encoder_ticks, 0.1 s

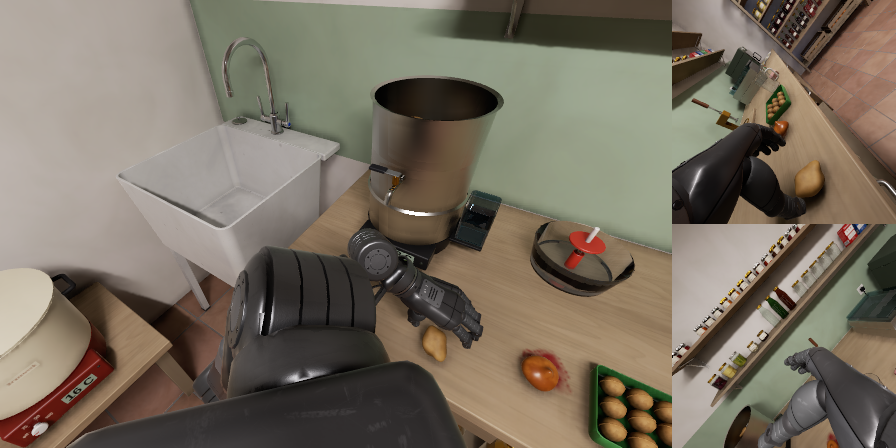R joints 88 36 -17 112 -93 78 -74, 372 -88 657, -5 99 -13, 100 5 -4, 96, tips 15 -12 123, 21 106 124, 4 106 125, -13 107 122, -28 104 102. L joints -25 12 41 141 63 -85 -55, 260 325 81, 29 7 -96, -72 67 -17, 80, tips 15 0 124, 21 -95 126, 4 -95 125, -12 -95 121, -28 -96 106. Torso joints 313. Camera 21 82 612, 14 73 -67, 98 -21 -3
3048,2462,1851,3320,990,2937,1208,96,15,-12,123,21,106,124,4,106,125,-13,107,122,-28,104,102,1766,2188,2520,3647,2770,1080,1420,80,15,0,124,21,-95,126,4,-95,125,-12,-95,121,-28,-96,106,313

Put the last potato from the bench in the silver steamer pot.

3050,2461,1851,3319,990,2938,1209,96,15,-12,123,21,106,124,4,106,125,-13,107,122,-28,104,102,1733,2184,2498,3623,2764,1131,1389,81,15,1,124,21,-95,125,4,-95,125,-12,-95,122,-28,-97,106,312
